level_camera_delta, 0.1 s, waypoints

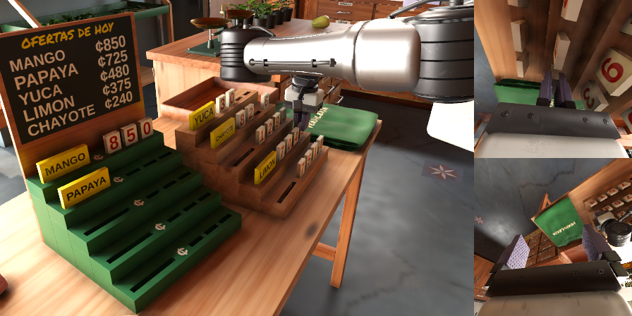R 462 144 1053, 0 100 0, -78 0 -62, 94. L 186 470 1029, 0 100 0, -88 0 48, 9. Camera 573, 0 49 87, 100 -1 0

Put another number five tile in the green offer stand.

R500500500 L500494500501500500491
